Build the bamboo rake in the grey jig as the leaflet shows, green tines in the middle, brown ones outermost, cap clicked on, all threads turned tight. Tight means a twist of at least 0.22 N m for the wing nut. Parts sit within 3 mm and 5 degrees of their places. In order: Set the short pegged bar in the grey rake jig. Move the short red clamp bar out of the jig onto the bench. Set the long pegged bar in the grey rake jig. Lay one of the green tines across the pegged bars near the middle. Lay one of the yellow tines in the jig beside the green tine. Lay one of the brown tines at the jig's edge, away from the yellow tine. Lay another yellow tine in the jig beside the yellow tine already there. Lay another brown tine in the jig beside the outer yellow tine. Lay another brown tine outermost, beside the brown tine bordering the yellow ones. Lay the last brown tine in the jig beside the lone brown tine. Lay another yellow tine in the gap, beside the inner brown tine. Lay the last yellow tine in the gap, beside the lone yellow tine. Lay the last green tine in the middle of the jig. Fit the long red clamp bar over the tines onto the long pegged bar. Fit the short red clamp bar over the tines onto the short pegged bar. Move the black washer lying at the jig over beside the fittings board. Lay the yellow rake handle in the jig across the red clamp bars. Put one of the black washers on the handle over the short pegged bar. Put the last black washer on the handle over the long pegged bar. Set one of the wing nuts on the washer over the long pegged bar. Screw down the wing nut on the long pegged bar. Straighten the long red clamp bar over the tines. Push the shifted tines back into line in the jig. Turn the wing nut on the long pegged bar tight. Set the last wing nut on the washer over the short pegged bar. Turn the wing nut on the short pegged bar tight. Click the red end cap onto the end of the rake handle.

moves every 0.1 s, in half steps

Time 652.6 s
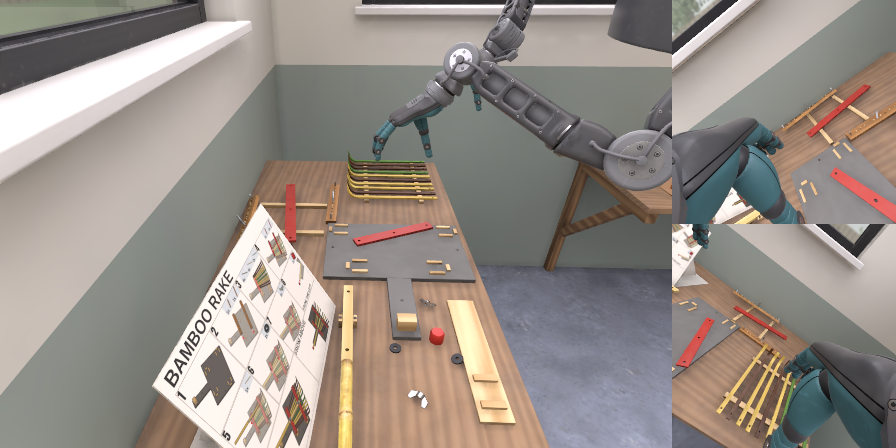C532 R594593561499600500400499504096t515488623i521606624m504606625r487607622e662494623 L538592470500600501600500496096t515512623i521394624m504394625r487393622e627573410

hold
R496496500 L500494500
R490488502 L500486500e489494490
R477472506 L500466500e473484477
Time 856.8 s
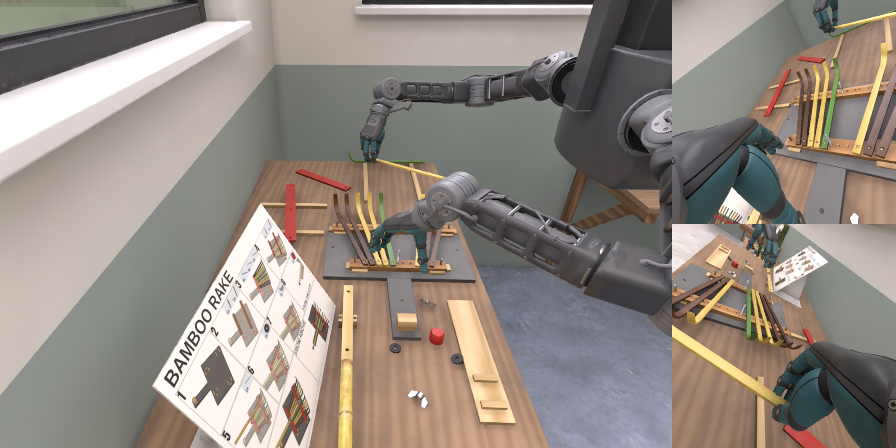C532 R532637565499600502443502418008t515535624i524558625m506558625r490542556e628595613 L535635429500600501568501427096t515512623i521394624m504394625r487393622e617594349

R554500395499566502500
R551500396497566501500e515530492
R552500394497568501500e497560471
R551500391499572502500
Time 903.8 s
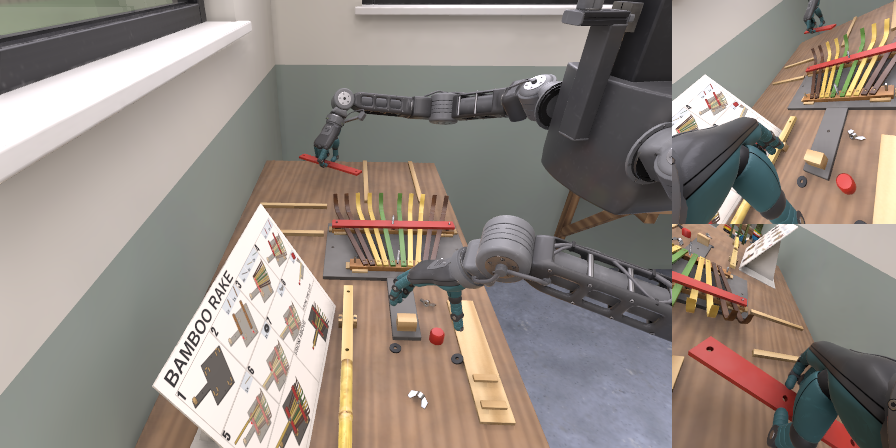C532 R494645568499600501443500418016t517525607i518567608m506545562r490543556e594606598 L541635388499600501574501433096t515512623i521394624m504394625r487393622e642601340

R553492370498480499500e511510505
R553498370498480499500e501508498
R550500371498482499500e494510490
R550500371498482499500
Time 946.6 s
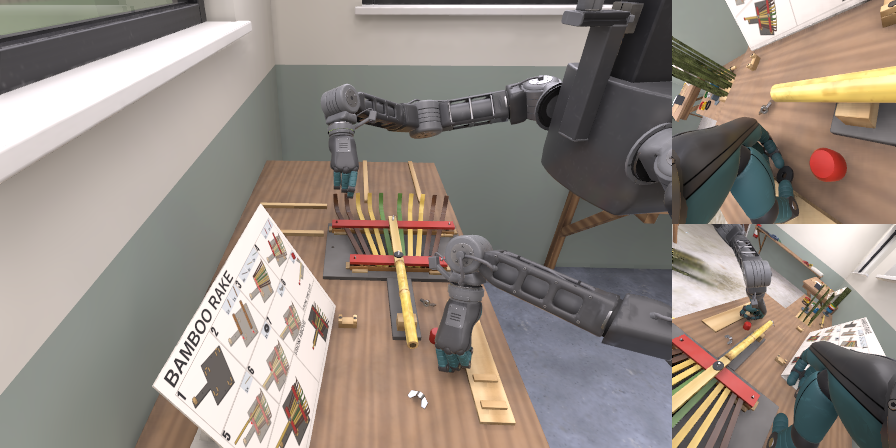C532 R507620472500600499504499400025t516519606i516575608m506543574r490540566e566600551 L559668385534594499558480579009t517471607i518438608m506457570r490460562e631614349

Lm500500497r500500497
hold
L500500500m500500497r500499498
L500492500
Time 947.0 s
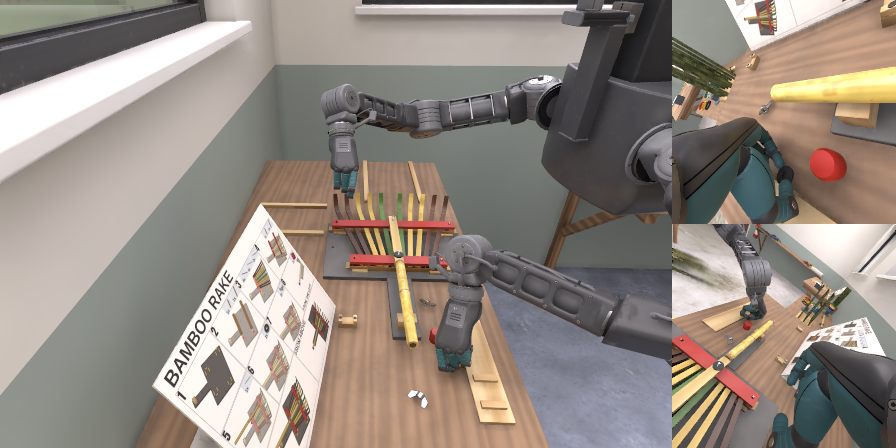C532 R507620472500600499504499400025t516519606i516575608m506543574r490540566e566600551 L559668385534594499558480579009t517471607i518438608m506457567r490460559e631614349

L500478500
L499458502i500505498m500499499r500499499
L498442508501502503500
L493432532503512504500
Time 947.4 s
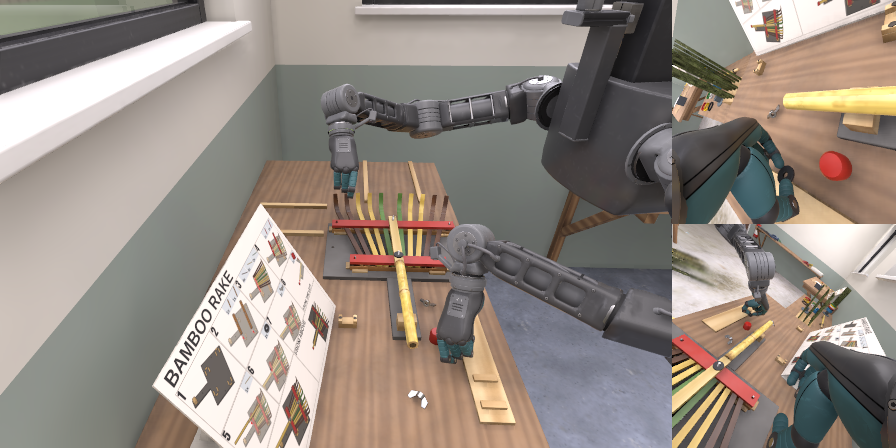C532 R507620472500600499504499400025t516519606i516575608m506543574r490540566e566600551 L559660386533594499559480579009t518470607i518438608m506456565r490458557e630612348

L488430563504522505500e464478509
L481444598505532507500e448480518
L478464619507538508500e437478526
L478484630509542509500e434490538
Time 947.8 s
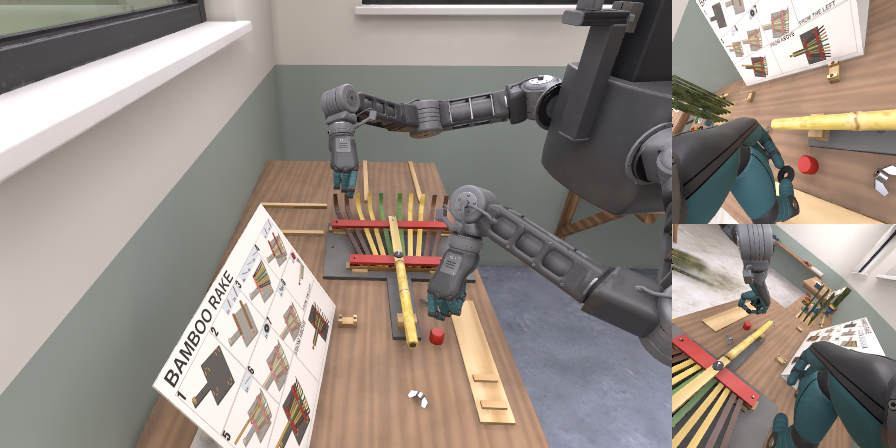C532 R507620472500600499504499400025t516519606i516575608m506543574r490540566e566600551 L556649403528596496574481564009t518470607i518438608m506456565r490458557e621609352

L478492632509544509500
L477498634509544509500
L477498634509544509500
L477500634508542511500e444512561
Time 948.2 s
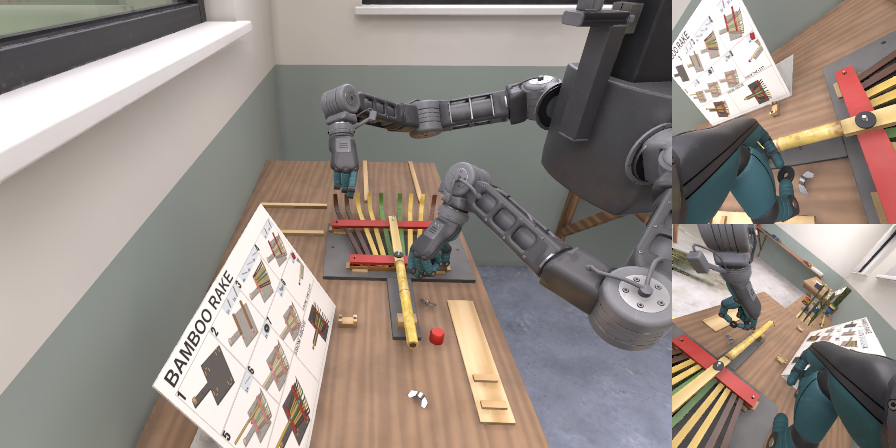C532 R507620472500600499504499400025t516519606i516575608m506543574r490540566e566600551 L551648431520598493592483537009t518470607i518438608m506456565r490458557e608611363

L476500631510542512500
L478500632510544512500
L478500632509544509500
L477500634509544509500
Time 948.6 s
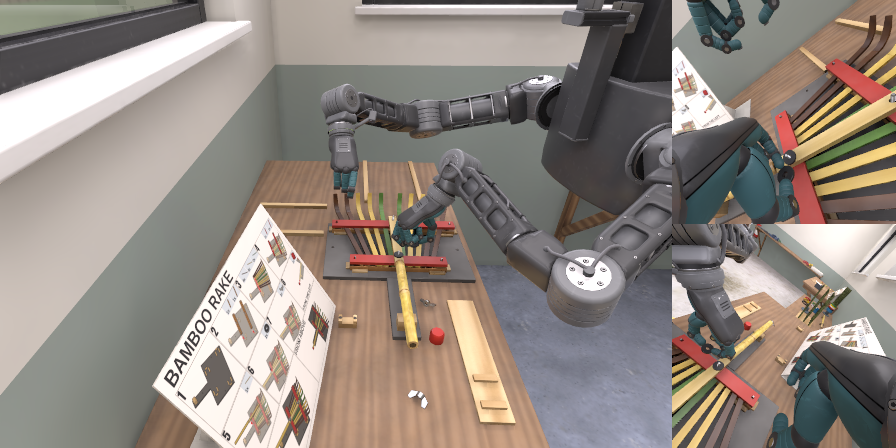C532 R507620472500600499504499400025t516519606i516575608m506543574r490540566e566600551 L547648458511599494599489506009t518470607i518438608m506456565r490458557e598613377

L476502631508544511500e462500570
L477502625510542512500e467498569
L479504617509538509500e473500567
L482508601507534508500e479504559
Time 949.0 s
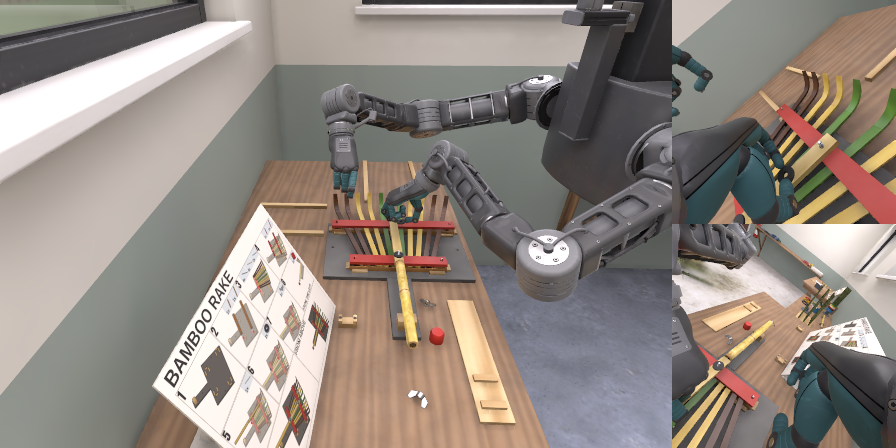C532 R507620472500600499504499400025t516519606i516575608m506543574r490540566e566600551 L542648484503600497597496476009t518470607i518438608m506456565r490458557e590613392

L485510582507528508500e487506547
L489512553506518505500e494506529
L494512529504510502500
L497510510
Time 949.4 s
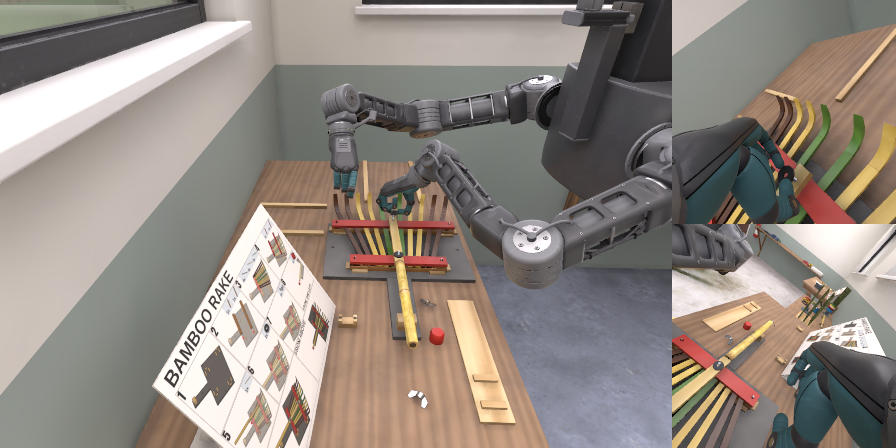C532 R507620472500600499504499400025t516519606i516575608m506543574r490540566e566600551 L540650497500600500592500462009t518470607i518438608m506456565r490458557e589614400

hold
L500500500
hold
hold
L500500500501500503500
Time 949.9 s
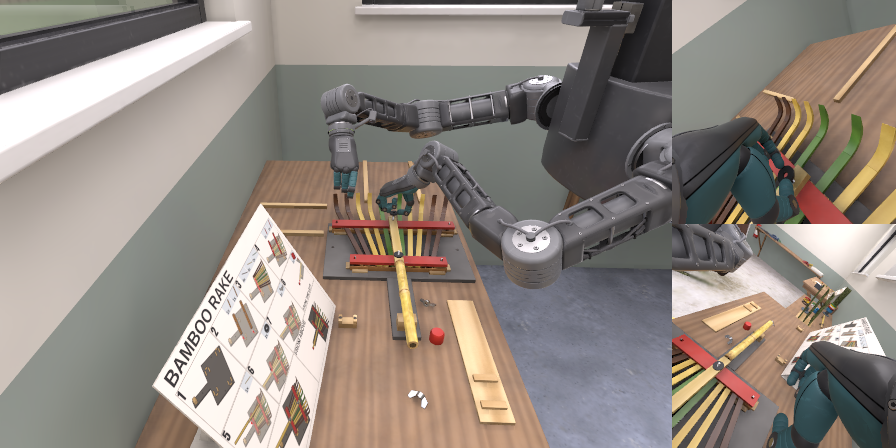C532 R507620472500600499504499400025t516519606i516575608m506543574r490540566e566600551 L540651498500600501592501462009t518470607i518438608m506456565r490458557e589614400

L501502498504500505500t498498498i501505497
L501502498505500507500
L499502497505500507500
L501502498504500506500
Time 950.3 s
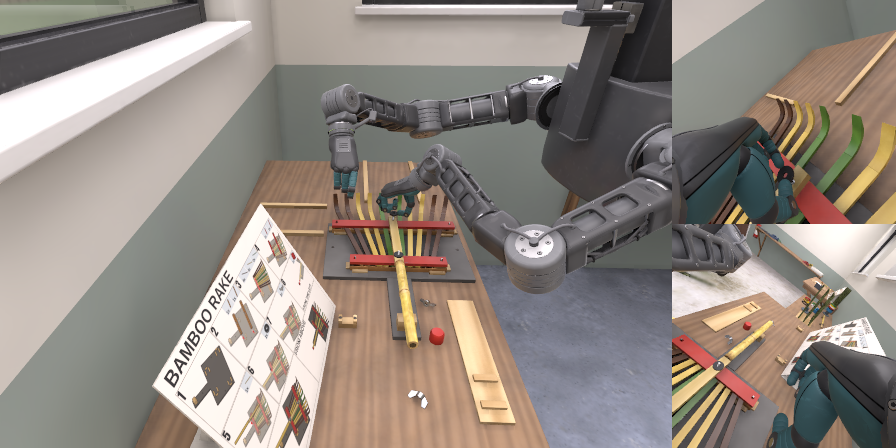C532 R507620472500600499504499400025t516519606i516575608m506543574r490540566e566600551 L540651497495600504592506462009t517470606i518437608m506456565r490458557e590616398

L499502497504500506500
L500506500
L500510500
L502510501
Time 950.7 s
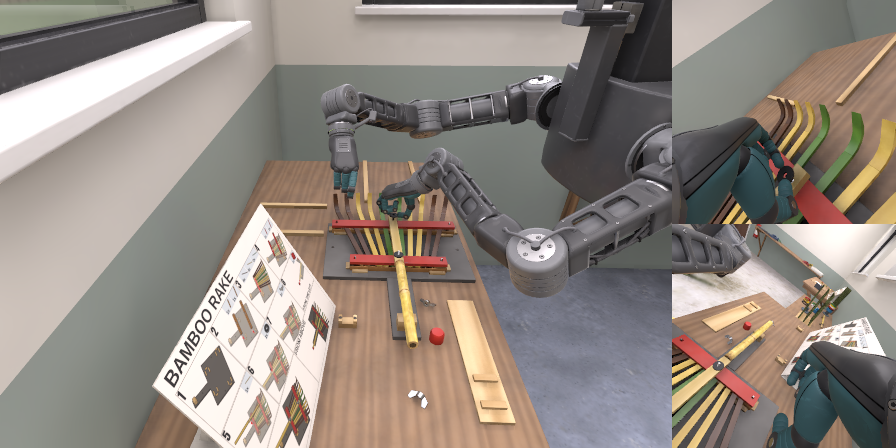C532 R507620472500600499504499400025t516519606i516575608m506543574r490540566e566600551 L540653497493600505592509462009t517470606i518437608m506456565r490458557e591617397

L500510500
hold
hold
hold
L499504502
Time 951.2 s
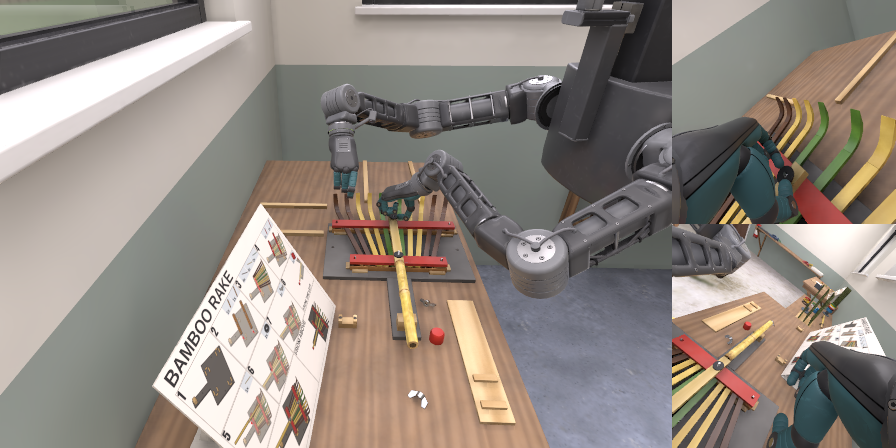C532 R507620472500600499504499400025t516519606i516575608m506543574r490540566e566600551 L540654497493600505592509462009t517470606i518437608m506456565r490458557e591617397

L499508502501500498500
L500512500
L500510500t500499499i501504498
Li500501500
